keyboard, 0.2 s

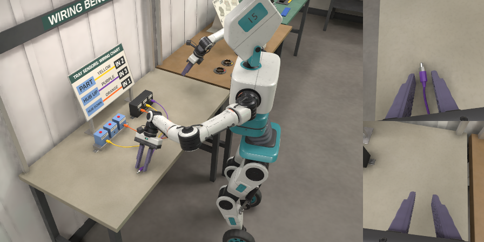R 25 1096 1864, -43 87 25, 50 0 87, 34. L -195 1229 1178, -26 85 -46, -87 0 49, 33. Base. Camera 2106, 0 62 78, 100 0 0

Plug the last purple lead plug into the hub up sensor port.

L> f1 x33
